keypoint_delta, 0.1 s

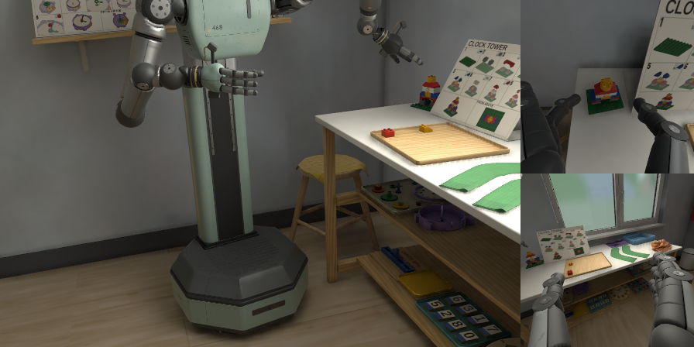R -29 233 1432, 99 7 -12, -12 2 -99, 126, tips 0 -75 145, 23 74 147, 0 74 147, -23 74 147. L 570 300 2029, 78 61 12, 16 -1 -99, 79, tips 0 49 145, 23 -103 129, 0 -48 147, -23 -100 131. Base. Camera 1253, -2 34 94, 100 7 0

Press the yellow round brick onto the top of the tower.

done
